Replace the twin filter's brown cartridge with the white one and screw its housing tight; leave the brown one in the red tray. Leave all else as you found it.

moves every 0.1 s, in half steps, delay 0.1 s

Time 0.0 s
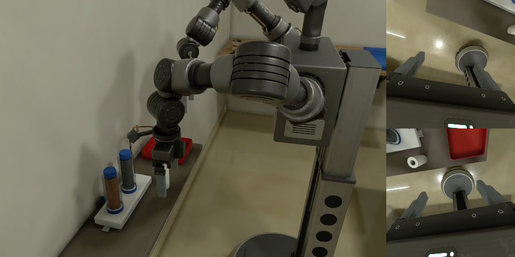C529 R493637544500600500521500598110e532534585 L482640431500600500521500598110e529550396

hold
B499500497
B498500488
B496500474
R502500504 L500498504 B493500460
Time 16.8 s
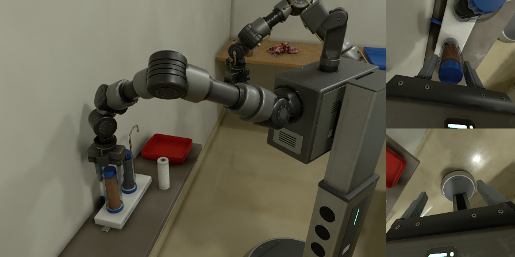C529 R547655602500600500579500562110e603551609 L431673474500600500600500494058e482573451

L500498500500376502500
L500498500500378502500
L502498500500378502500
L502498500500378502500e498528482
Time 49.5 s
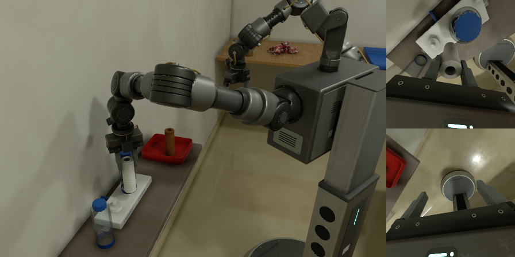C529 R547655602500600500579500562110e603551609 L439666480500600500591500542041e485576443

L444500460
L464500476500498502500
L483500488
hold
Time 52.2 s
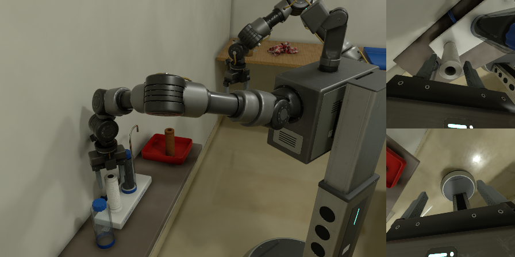C529 R547655602500600500579500562110e603551609 L431676474500600500590500543069e481583445

hold
L502490500
L502476500
L500450496
L501426490500498500504
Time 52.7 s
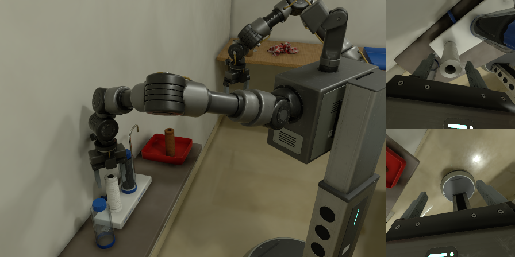C529 R547655602500600500579500562110e603551609 L431673474500600500590500543069e482580445

L498422476500474500500
L498438462500442500506e523466492
L496462437500420498500e520482484
L494480419500414498500e520486482
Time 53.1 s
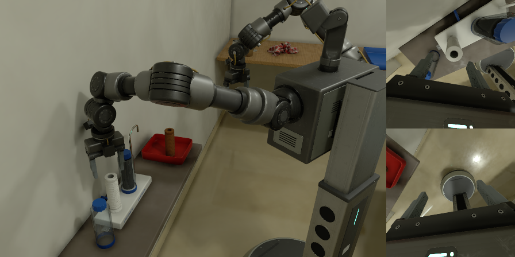C529 R547655602500600500579500562110e603551609 L430660468499600500577500564075e486574443

L492494415500410500500e516500475
L493502425498406500500e512502481
L496508435498408500500e506510482
L496510439500416500503e504516480
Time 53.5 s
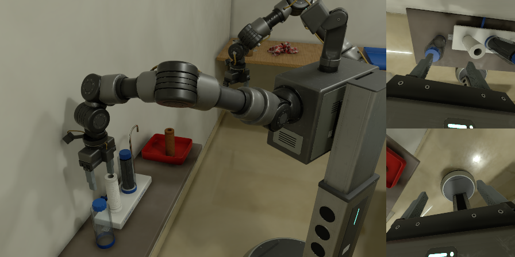C529 R547655602500600500579500562110e603551609 L429659452500600500525500597075e489574439

L497510451500434500500
L497508466500456500500
L498504482498478500500e500500500
hold
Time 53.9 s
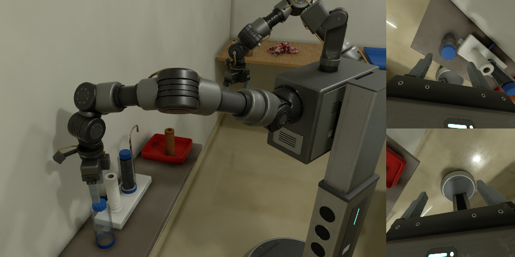C529 R547655602500600500579500562110e603551609 L429661444500600501486499599078e489577436

L502498500
hold
hold
hold
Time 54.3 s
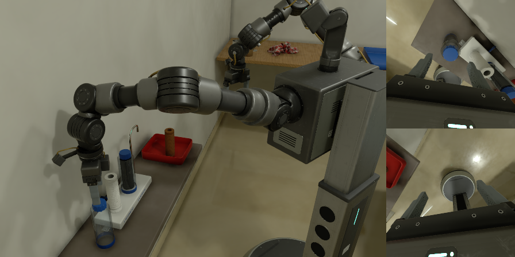C529 R547655602500600500579500562110e603551609 L429661443500600500483500599078e489576436

L500500500
hold
hold
L500510500
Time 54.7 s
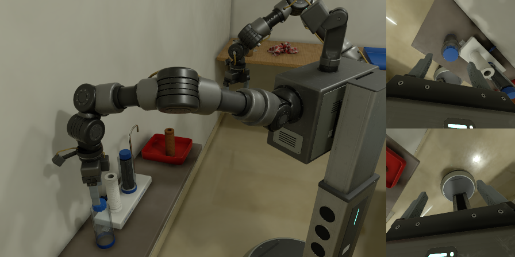C529 R547655602500600500579500562110e603551609 L429661443500600500483500599078e489576436

L500524500
L500546502
L500562502500500500497
L502572500
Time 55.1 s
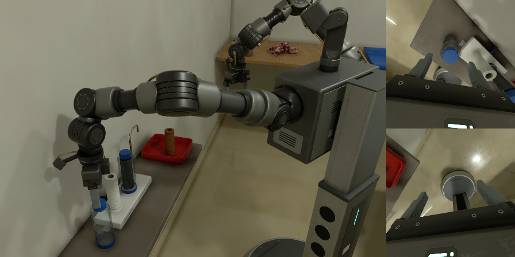C529 R547655602500600500579500562110e603551609 L429667443500600500483500599078e488581435

L500570500
L500554500
L500536500
L502516500
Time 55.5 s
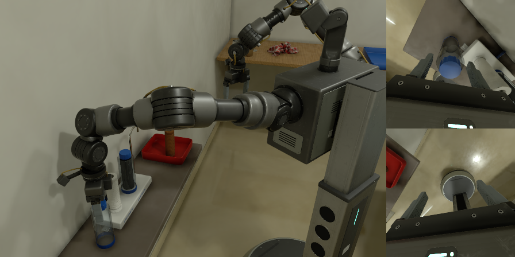C529 R547655602500600500579500562110e603551609 L428679443500600500483500599075e486588433

hold
hold
L500498500500500500460
L500500500500500500460
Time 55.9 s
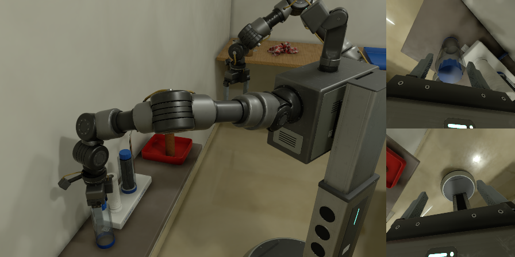C529 R547655602500600500579500562110e603551609 L429681443500600500483500599075e486589433

L500500500500500500460
L500500500500500500460
L500500500500500500490
L500500500500500500490
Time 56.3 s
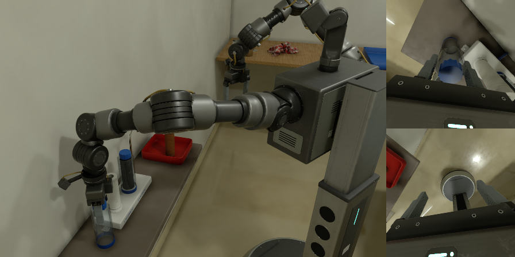C529 R547655602500600500579500562110e603551609 L429681443500600500483500599058e486589433

L502500500500500502490
hold
L500500500500500500500
hold
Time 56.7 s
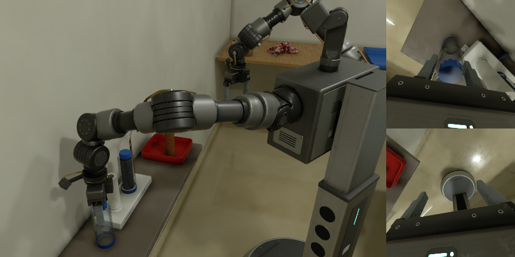C529 R547655602500600500579500562110e603551609 L429681443499600500483500599058e486589433

hold
hold
hold
hold
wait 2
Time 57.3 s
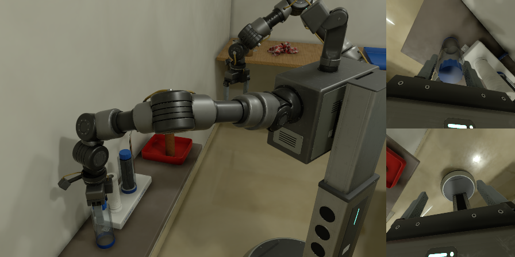C529 R547655602500600500579500562110e603551609 L429681443500600500483500599058e486589433

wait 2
L500490500
L500474500
L500448502
L502424502
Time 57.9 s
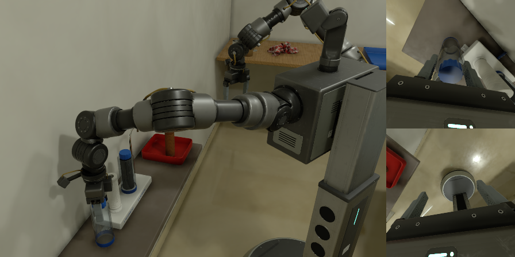C529 R546655602500600500579500562110e603551609 L428678443500600500483500599058e486588433

L501402506e516438518
L503392510e516430526
L502388518e516422538
L501392526e517420548
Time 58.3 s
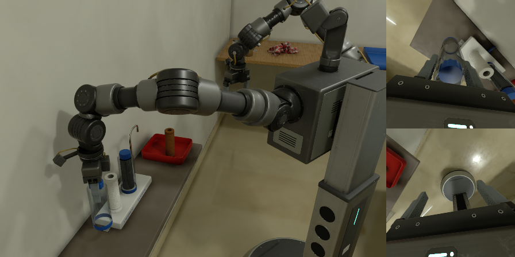C529 R547655602500600500579500562110e603551609 L429656445500600500483500599058e490573438

L504398541e517428550
L507406555e513440548
L507420575e509452547
L507440589e505460547
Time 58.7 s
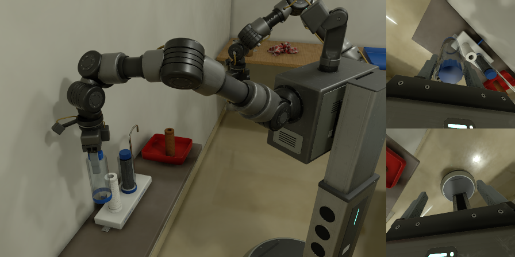C529 R547655602500600500579500562110e603551609 L429638455500600500483500599058e493560448

L509466593e500474540
L508486583
L506502561
L502508536
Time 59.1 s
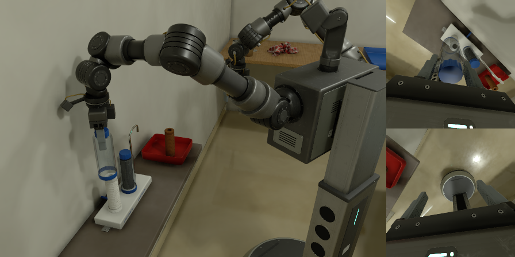C529 R547655602500600500579500562110e603551609 L431633471500600499483501599058e492557454

L501508514
hold
L502500500
hold
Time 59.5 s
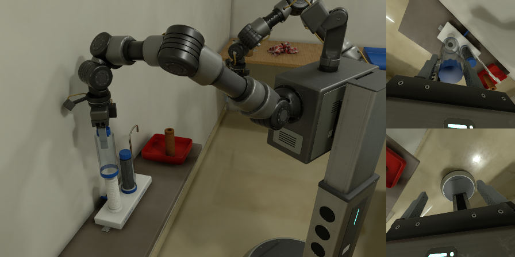C529 R547655602500600500579500562110e603551609 L431635473500600500483500599058e491557455

hold
L500510500
L500526500
L500554500
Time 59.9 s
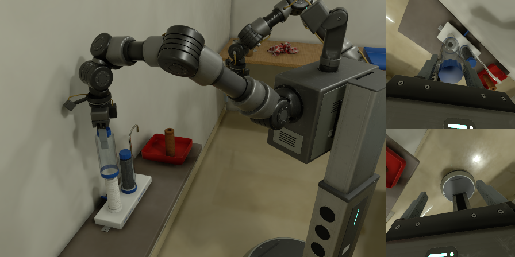C529 R547655602500600500579500562110e603551609 L431636474500600500483500599058e491558454

L500578500
L500600500
L500608500
L502602500
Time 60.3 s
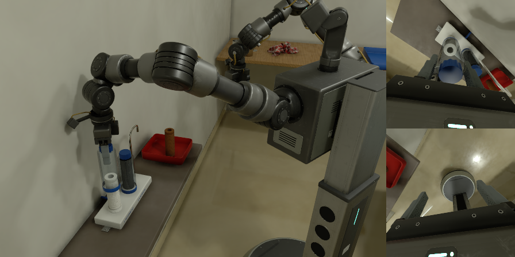C529 R547655602500600500579500562110e603551609 L431652474500600500483500599058e487566450

L502584500
L502558500e487532493
L502538500e492520497
L502524500e496512498
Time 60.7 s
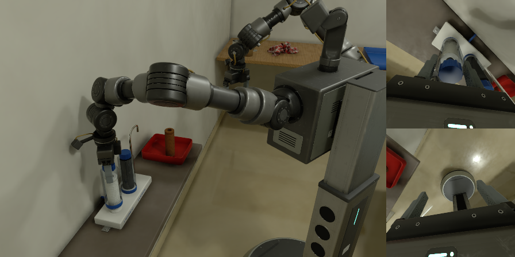C529 R547655602500600500579500562110e603551609 L431668473500600500483500599058e483576446

L502518500e496510498
L500510500
hold
hold
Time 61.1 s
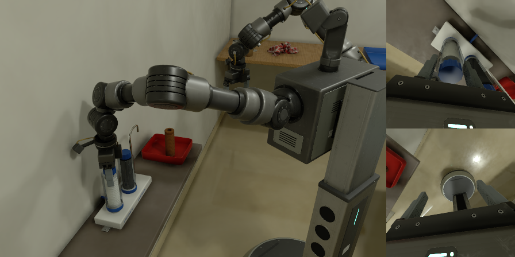C529 R547655602500600500579500562110e603551609 L431671473500600500483500599058e482578446

hold
hold
L500504500500546500500
L500504500500592500500
L500504502500620500500
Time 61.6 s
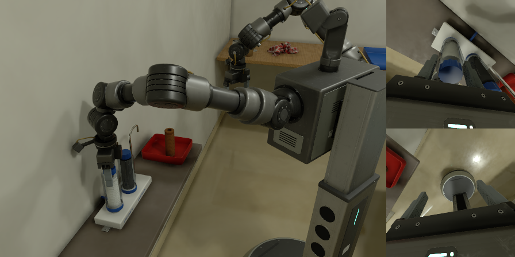C529 R547655602500600500579500562110e603551609 L431671473500600500501500600058e482578446

L500504502500622500500e504472522
L500504502500624500500
L500504502500624500500
L500504502500626500500e503472528
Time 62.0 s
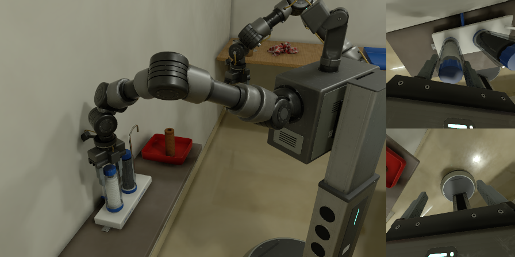C529 R547655602500600500579500562110e603551609 L431671473500600500574500567058e483572450

L500504502500626500500
L502504502500624500500
L502504502500624500500
L502504502500624500500e500476538
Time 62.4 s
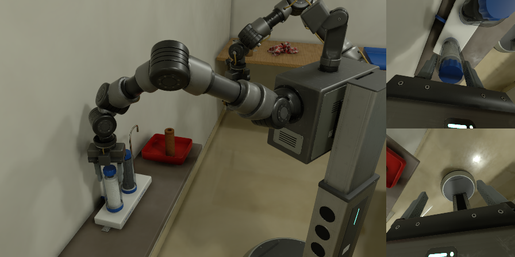C529 R547655602500600500579500562110e603551609 L431671473500600500599500489058e483567456

L502504502500608500511
L502504502500532500500
L502502502498446500500
L500500500500392500500
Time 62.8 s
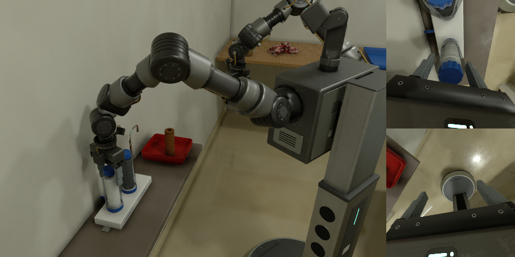C529 R547655602500600500579500562110e603551609 L431672474500600500589500454069e483565460

L500498500500378500500
L500498500500378500500
L500498500498378500500e498522476
L500500500498378500500
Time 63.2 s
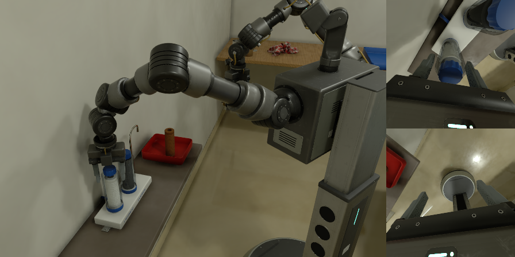C529 R547655602500600500579500562110e603551609 L431672474500600500594500535069e483570453

L500498500500378500500
L500498500500376500500
L500500500500378500500e496524480
L502500500500378500500
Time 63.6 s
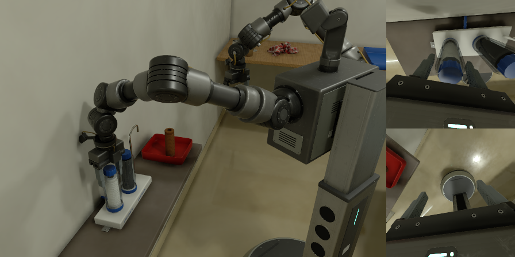C529 R547655602500600500579500562110e603551609 L431671473500600500536500593069e482575448

L500500502500394500460
L500498502500470500460
L500500500500556500460
L502500500500610500500
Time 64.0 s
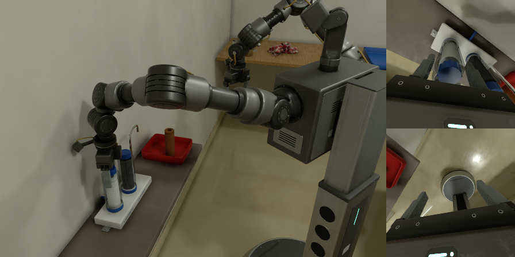C529 R547655602500600500579500562110e603551609 L430671474500600500503500600062e482578446

L502500502500622500460e506468525
L502500500500624500490
L502500500500624500490
L502500500500622500490
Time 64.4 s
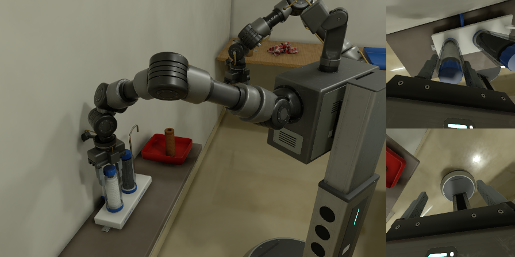C529 R547655602500600500579500562110e603551609 L431672474500600500582500558057e483571451

L502500500500622500500e503470534
L502500500500622500500
L500500500498622500500
L500500500498622500500
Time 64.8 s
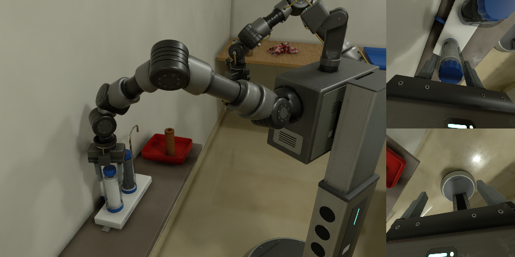C529 R547655602500600500579500562110e603551609 L431672474500600501598500479057e483566457

L500500500498608500512
L500500500498530500500
L500500500498442500500
L500500500498388500500e499516474
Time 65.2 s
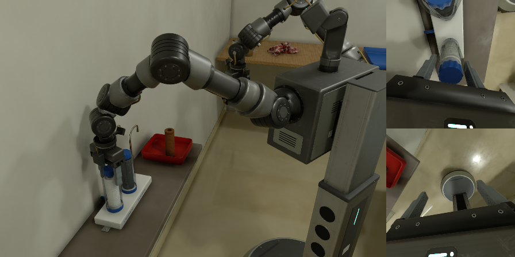C529 R547655602500600500579500562110e603551609 L431672474500600500584500446068e484564461

L500498500500376500500
L500498500500378500500
L500500500500380500500
L500500500498378500500e496524478
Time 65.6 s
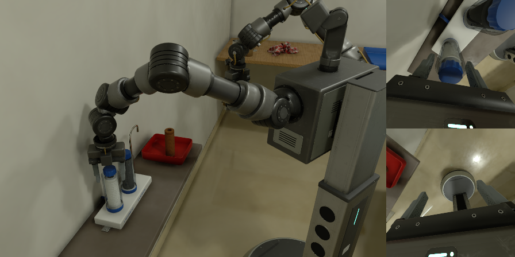C529 R547655602500600500579500562110e603551609 L431672474500600501597500525069e483568454

L500500500498378500500
L502500500500378500500
L502500500500378500500
L500500500500376500500e496528482
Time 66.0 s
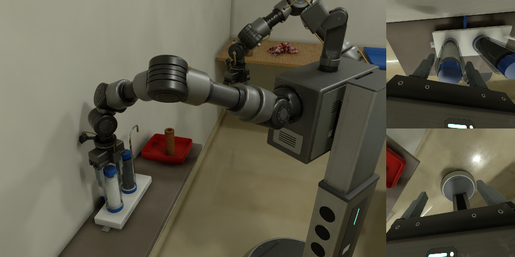C529 R547655602500600500579500562110e603551609 L431672474500600500537500593069e482576448

L500500500500392500460
L500500500500470500460
L500498500500558500460
L500498502500610500460
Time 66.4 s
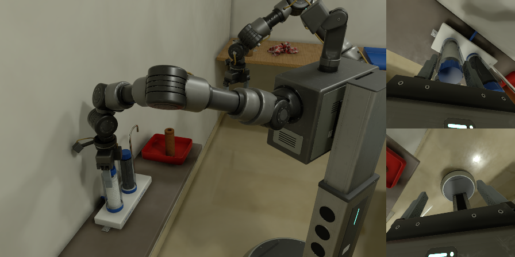C529 R547655602500600500579500562110e603551609 L431672473500600500511500599058e482577447

L500498502500622500490e503466526
L500498502500624500490
L500498502500624500490
L500498502500622500500
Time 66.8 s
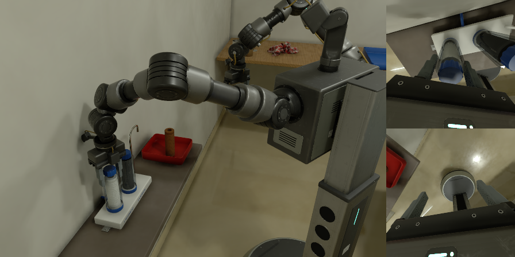C529 R547655602500600500579500562110e603551609 L431672473500600500575500566058e483573450

L500498500500622500500
L500498500500622500500e503472534
L500498500500622500500
L500498502500622500500
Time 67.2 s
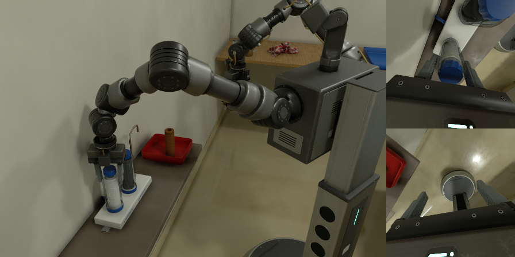C529 R547655602500600500579500562110e603551609 L431672473500600501599500489058e483568456

L500498502498616500500
L500498502500578500500
hold
hold
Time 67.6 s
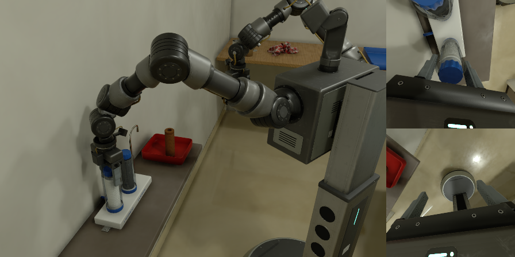C529 R547655602500600500579500562110e603551609 L431672473500600500572500431058e483564461

hold
L500498502500454500511
L500498502500406500500e500512478
L500498502498378500500
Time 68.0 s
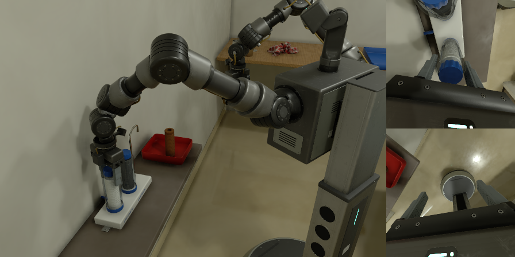C529 R547655602500600500579500562110e603551609 L431672474500600501583500444061e483564461

L502500500498376500500
L502500498500378500500
L502502498500378500500
L500500498500378500500
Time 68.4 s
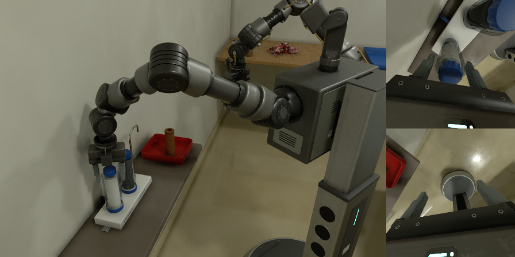C529 R547655602500600500579500562110e603551609 L431672474500600500594500535069e483570453

L500500500500378500500e496524478
L500500502500378500500
L502500502500378500500
L502500500500378500500
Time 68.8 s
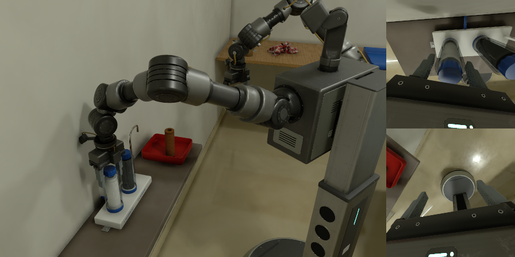C529 R547655602500600500579500562110e603551609 L431672474500600500537500593069e482575448

L500500498500392500460
L500500500500470500460
L500500500500558500460e500480516
L502498500500612500460
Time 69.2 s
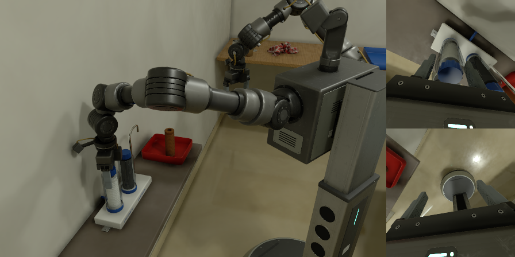C529 R547655602500600500579500562110e603551609 L431672473500600500512500599057e482578446

L502498502500622500490
L502498502500622500490
L502498502500624500490
L500498500500624500500
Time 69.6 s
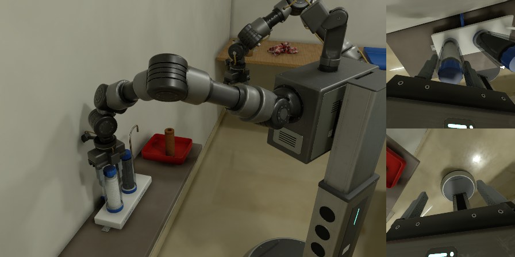C529 R547655602500600500579500562110e603551609 L431672473500600500581500558057e483572451

L500498500500622500500e503470534
L500498500500622500500
L500498500498622500500
L500498500498624500500
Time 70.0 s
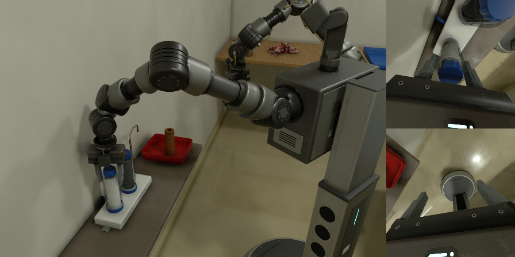C529 R547655602500600500579500562110e603551609 L431672473500600501599500489057e483568456

L500498500498608500512
L500498500498530500500
L500498502498442502500
L500500500500390500500e499518474
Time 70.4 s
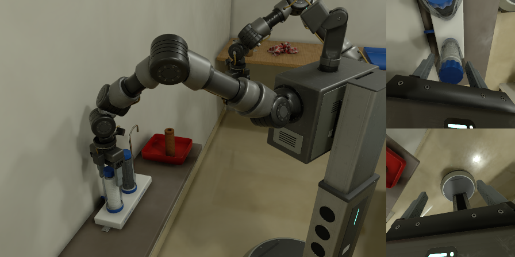C529 R547655602500600500579500562110e603551609 L431672474500600500589500455069e483566459

L500500498500378500500
L500500498500376500500
L502500500500378500500
L502500500500378500500
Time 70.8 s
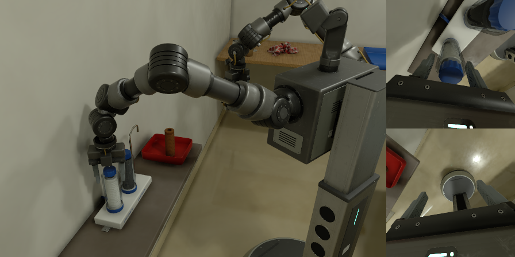C529 R547655602500600500579500562110e603551609 L431672474500600500597500525069e483569454

L502500500500378500500e496524478
L500500500500378500500
L500500502500378500500
L500500502500378500500
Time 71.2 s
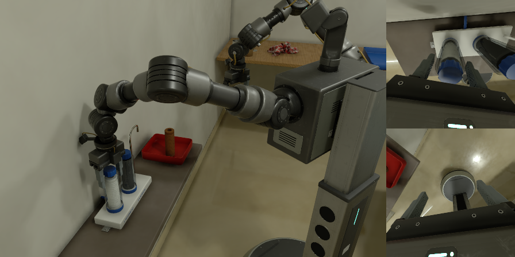C529 R547655602500600500579500562110e603551609 L431672474500600500547500589069e483574449

L502500500500392498460
L500500498500470500460
L500500500500558500460e503482514
L502498500500610500460
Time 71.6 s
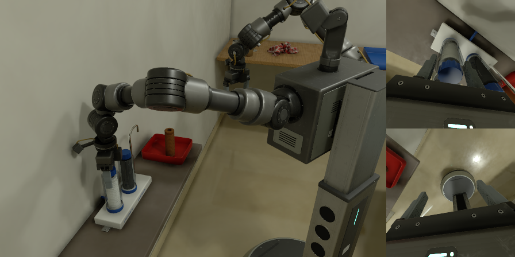C529 R547655602500600500579500562110e603551609 L431673473500600500502500600057e482579445

L502498502500622500490
L502498502500622500490
L502498502500624500490
L500498500500622500500e503468532
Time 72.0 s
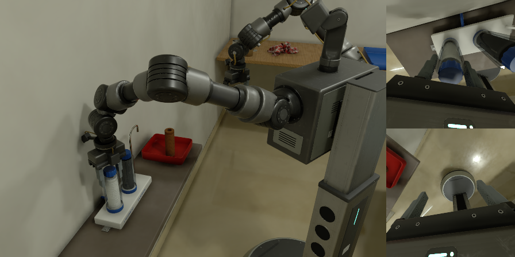C529 R547655602500600500579500562110e603551609 L431673473500600500575500567057e483574450

L500498500500624500500
L500498500500624500500
L500498500498622500500
L500498500500624502500
